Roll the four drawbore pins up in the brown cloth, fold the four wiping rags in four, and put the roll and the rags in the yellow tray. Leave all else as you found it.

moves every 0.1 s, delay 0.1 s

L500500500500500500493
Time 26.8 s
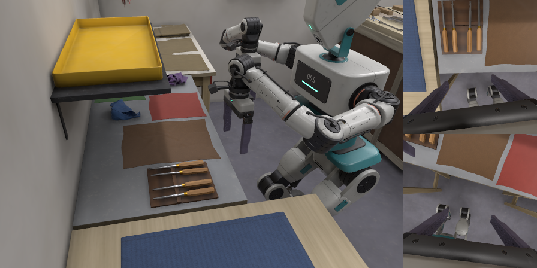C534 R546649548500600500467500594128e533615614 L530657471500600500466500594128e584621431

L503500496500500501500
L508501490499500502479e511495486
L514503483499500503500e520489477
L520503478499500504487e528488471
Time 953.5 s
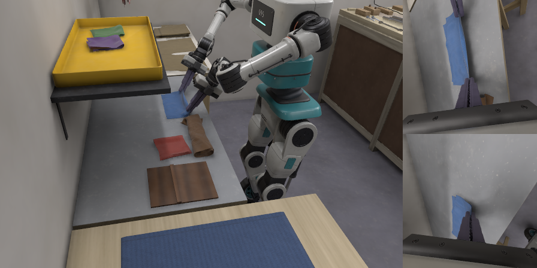C534 R475685618456576452580557517003e539590701 L486685570442581498580557517003e526611498

R509504502 L509506502
R505502502
hold
L500500500
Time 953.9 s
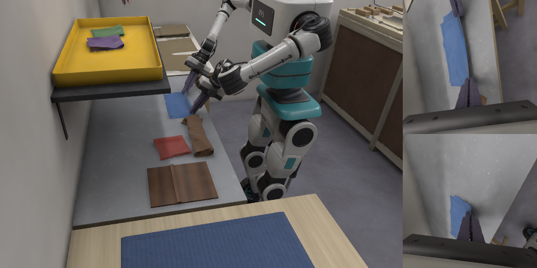C534 R479686619456576452580558517003e540590702 L490687570442581498580557517003e527613499

hold
R500501500500500500505 L500500500500500500510
R498500500 L498499499500500500506
R497499500500500500509 L497499499500500500510
R497499500 L497499499
R498499499500500500508 L497499500500500500505
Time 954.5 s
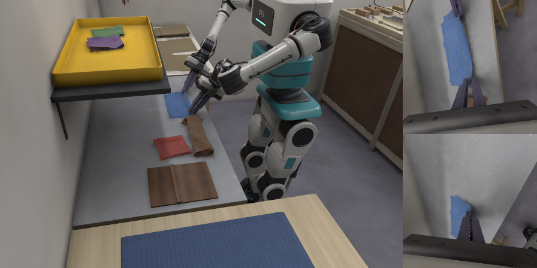C534 R478686619456576452580558517009e540590702 L489687570442582498580557517012e527613499

R498499499 L498498500
R500500500500500499500 L500498501501500500507
R503500500501501498500 L504499501501500498500
R507500501502501496500 L508500501501500496500
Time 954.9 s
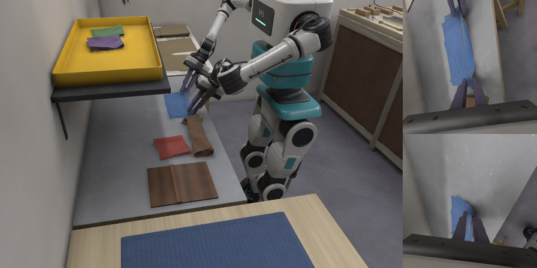C534 R478686619456576452580557517017e540590702 L488686570442582498580557518017e527613498

R512499502502501495500 L512500502501500495500
R515499503502501495500 L514500503501500495500
R513499503503501495500 L513500503501500494500
R509498502504501495503 L510498502501500494503
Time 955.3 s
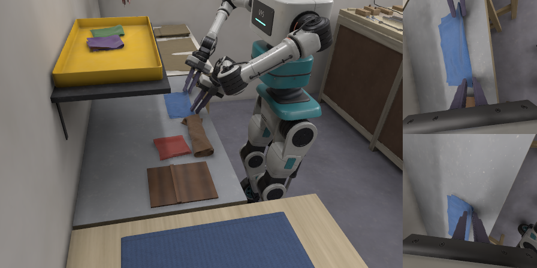C534 R482686620461580456584551518017e541588702 L493686571448585500584551519017e527613498

R507493501505502494500 L507493501501500493500e496493499
R506487501506502493505 L505487501501500492504
R504484501507502493500 L505484501501500492500
R504486500507501494504 L504484501501499492506
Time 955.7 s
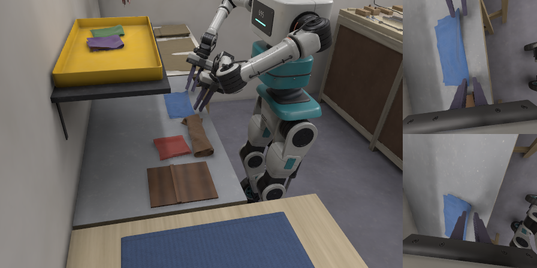C534 R486683620467587463589542519022e541587702 L497683572457590501589542519017e526611497

R503491498506495496500 L502486500502494494500
R502496497506489498504e490500496 L501488498503490496500
R500497495506485501500 L501489497504487496500
R500498494507484502505 L500489495504486497503
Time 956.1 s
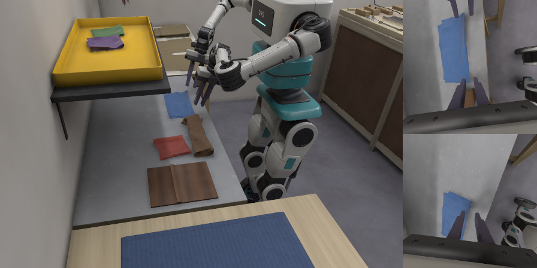C534 R487678620474591469590535526030e537587701 L498677572465594501591534526023e526609496

R500499493507483501500 L500490492504486497500
R499499491506483502504 L500490491504485497500
R499499490506483502500 L500491490504485498500
R499499490506483502505 L500491490504485498504
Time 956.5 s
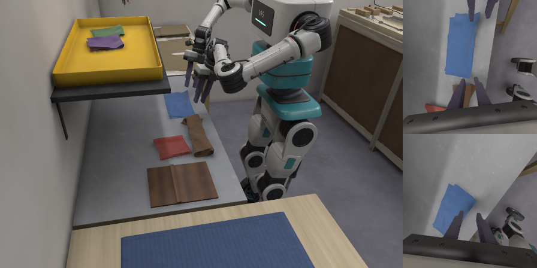C534 R487678617480594473578532554039e532589698 L498672569470595501583526549026e526609494

R498499490506483502500 L499492489504485497500
R498500490507483501504 L499494488504486497500
R498500490507483501500 L500495489505486497500
R499500490506483502505 L499496489505485497503
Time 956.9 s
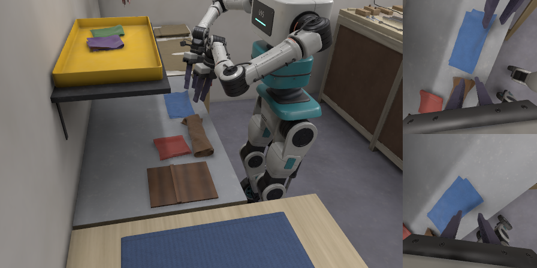C534 R487677613483596477562529573048e526592694 L498669565473596500573520566030e528610490

R499500490506485502500 L499498490504485498500
R499500491506486502503 L499500490504485498500
R499501492505486501500e486501488 L498501490505484497500e505503491
R499502492505487501504e487501489 L498500489505483497504
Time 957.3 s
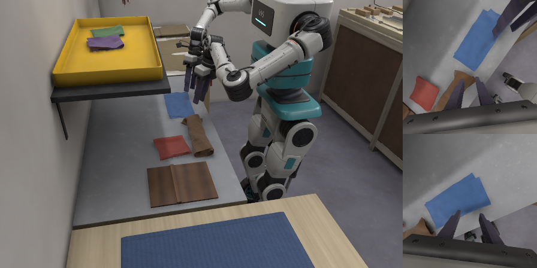C534 R486677608486598483539521589056e519594689 L497667559477597502554511583033e531613486

R498502491505487501500e487502488 L498500490505483497500
R499503491505487501504 L498501490505484497500
R499503491504487502500 L497501489505484497500
R499504491504488502503 L496500488505484497505
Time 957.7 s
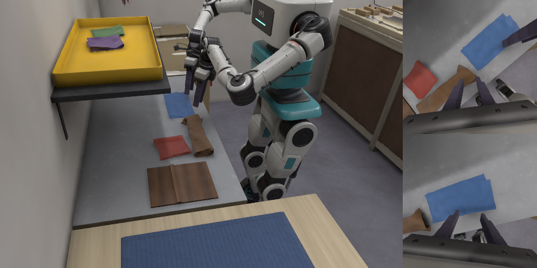C534 R486678604488598488520515597064e514595683 L497668555481598504531502595037e534614482

R498504491505488501500 L497501489505484497500
R498505491505487501504 L496501489505483497500
R499505491505487501500 L496501488505483497500
R499505491505487502504 L496502488504484497504
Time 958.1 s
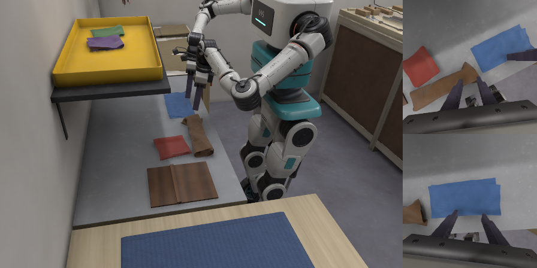C534 R485680600487599492500508600071e509597677 L495668550484598508506493600042e537617478

R498505491505487502500 L495502488504484497500
R498506492504488501500 L495502489505485497500
R499503495502493500500 L498501493503491498500
R500501498501498500500
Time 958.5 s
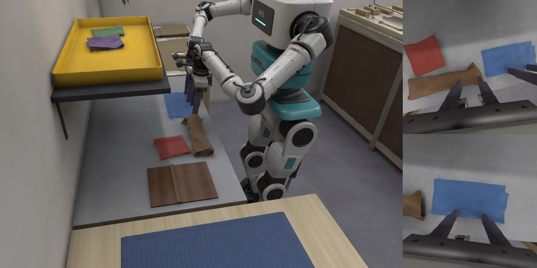C534 R484682597487599497481501598075e505598671 L493669544486598511482487597046e541619475

L500500500
L499500500500500500500
hold
R500501500
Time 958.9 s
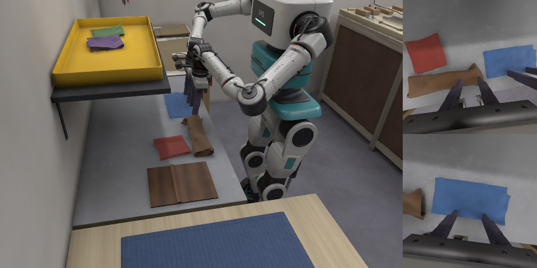C534 R484683596487599497479500598075e504598670 L493669544487598511479486597046e541619474

R500505500
R499510499
R499511499
R499510499
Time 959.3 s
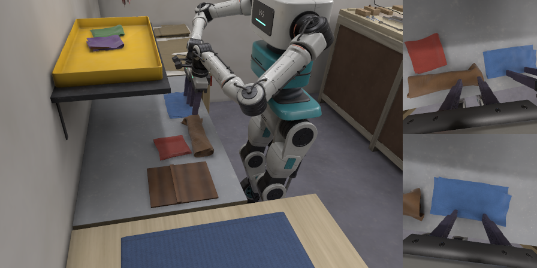C534 R484685596487599497479500598075e504599670 L493669544487598511479486597046e541619474

R499507499
R500506500
R500505500
R500503500
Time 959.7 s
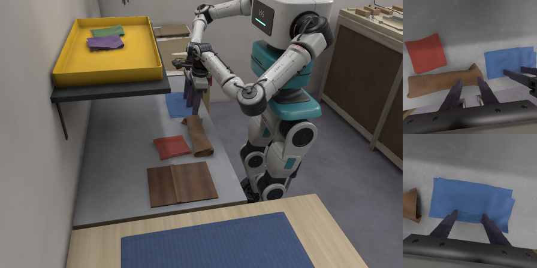C534 R484688595487599497479500598075e504601669 L493669544487598511479486597046e541619474

R500502500
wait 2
R500502500500500500490
R500502500500500500490
R500502500500500500490
hold
L500500500
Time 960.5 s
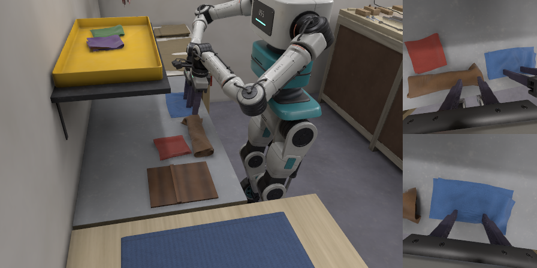C534 R484689595486599497479500598069e504601669 L493669544487598511479486597046e541619474

R500502501500500500503
R500502501500500500496
hold
hold
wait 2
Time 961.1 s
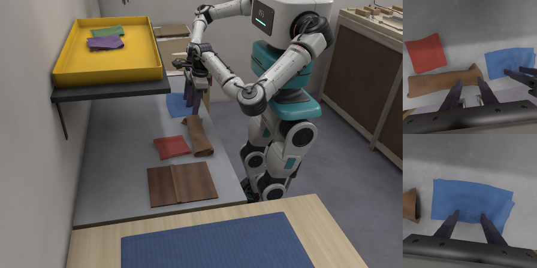C534 R484689595486599497479500598065e504601669 L493669544487598511479486597046e541619474

hold
R500502500500500500491
hold
R500502501500500500503
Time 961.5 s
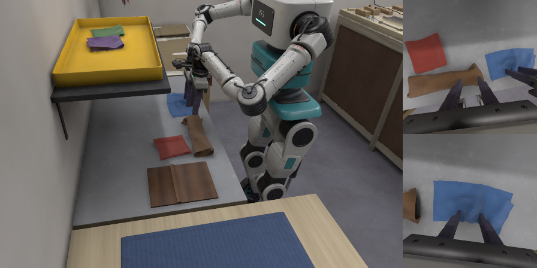C534 R484689595486599497479500598053e504601669 L493669544487598511479486597046e541619474

hold
R500502500500500500495
hold
hold
hold
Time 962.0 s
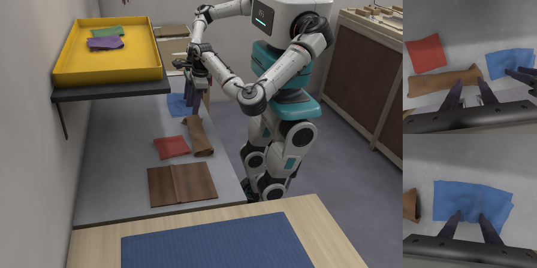C534 R483689595486599497479500598055e504601669 L493669544487598511479486597046e541619474

hold
R500502501
R500502501500500500492
hold
hold
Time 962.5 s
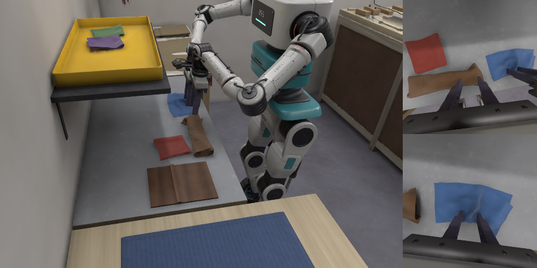C534 R483689595486599497479500598041e504601669 L493669544487598511479486597046e541619474

hold
R500502500500500500494
hold
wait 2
R500502501500500500493
